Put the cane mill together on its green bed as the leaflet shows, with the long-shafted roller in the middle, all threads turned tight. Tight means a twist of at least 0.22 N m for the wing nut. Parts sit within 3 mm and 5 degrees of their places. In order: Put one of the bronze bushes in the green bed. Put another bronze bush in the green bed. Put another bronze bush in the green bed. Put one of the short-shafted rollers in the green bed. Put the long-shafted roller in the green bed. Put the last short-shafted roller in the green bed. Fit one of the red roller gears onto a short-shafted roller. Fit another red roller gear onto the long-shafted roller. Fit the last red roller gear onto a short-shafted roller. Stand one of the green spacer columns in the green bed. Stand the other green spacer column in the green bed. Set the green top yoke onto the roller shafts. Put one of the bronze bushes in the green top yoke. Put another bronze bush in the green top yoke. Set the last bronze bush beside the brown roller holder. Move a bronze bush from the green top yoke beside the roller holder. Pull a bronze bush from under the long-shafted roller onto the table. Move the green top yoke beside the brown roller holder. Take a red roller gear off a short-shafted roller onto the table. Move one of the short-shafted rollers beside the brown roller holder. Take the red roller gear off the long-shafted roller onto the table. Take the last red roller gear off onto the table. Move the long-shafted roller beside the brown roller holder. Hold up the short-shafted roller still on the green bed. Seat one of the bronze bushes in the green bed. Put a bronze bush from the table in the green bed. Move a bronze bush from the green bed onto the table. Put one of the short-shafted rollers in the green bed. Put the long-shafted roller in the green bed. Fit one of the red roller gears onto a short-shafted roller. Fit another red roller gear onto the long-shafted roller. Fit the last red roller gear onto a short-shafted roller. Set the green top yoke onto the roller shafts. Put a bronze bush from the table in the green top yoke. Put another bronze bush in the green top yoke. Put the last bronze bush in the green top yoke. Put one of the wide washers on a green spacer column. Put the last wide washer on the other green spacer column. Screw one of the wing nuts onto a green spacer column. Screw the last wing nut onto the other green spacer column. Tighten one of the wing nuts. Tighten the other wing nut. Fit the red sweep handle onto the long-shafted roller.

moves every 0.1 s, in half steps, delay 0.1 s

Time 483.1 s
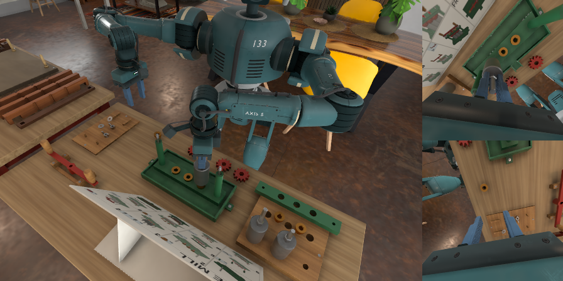C546 R436625418500600499447499415046e401582484 L495632355499600500501500600016e571578353

L500500500500470500500
L500502500500478500500
L500502502
L500502502500498500500
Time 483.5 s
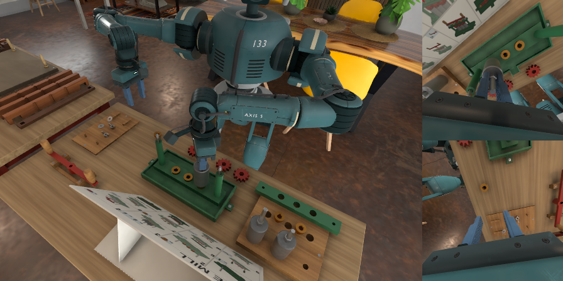C546 R436625418500600499447499415046e401582484 L495634355500600499480500598016e571579353

L500502500
L502502500
L502502500
L500502502
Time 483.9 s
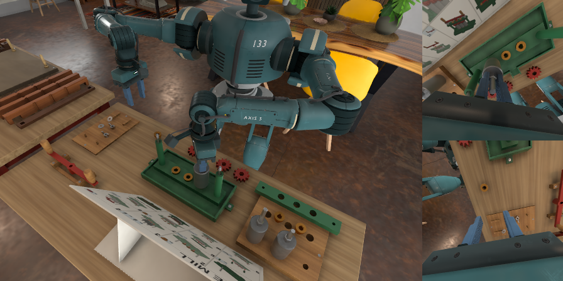C546 R436625418500600499447499415046e401582484 L495636355500600500480500598016e571580353

L500502500
L500500502
hold
hold
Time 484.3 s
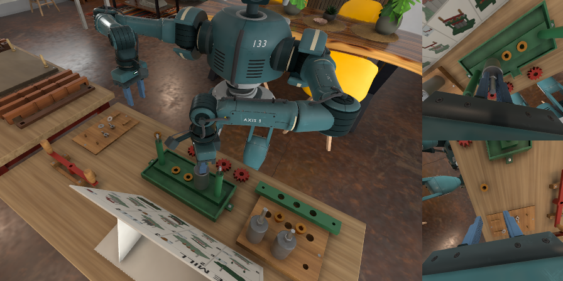C546 R436624418500600499447499415046e401582484 L495638355499600499480501598016e571581353

L500502500500500500511
hold
hold
hold
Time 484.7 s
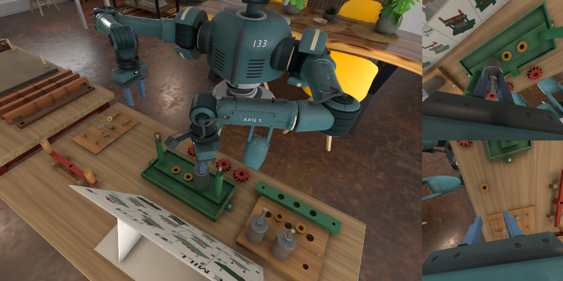C546 R436624419500600499447499415046e401582484 L495638355499600499480501598025e571581353

L500494502
L500480502
R500500500 L500462500
L500444500
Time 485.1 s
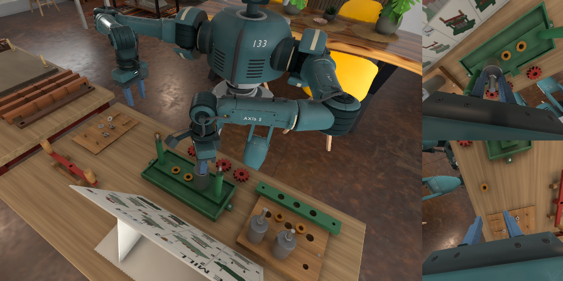C546 R436625418500600499447499415046e401582484 L495636355499600499480501598027e571580353

L502440498500500500503e502464504
L504454498
L512468490500502500500
L523476479500504500500
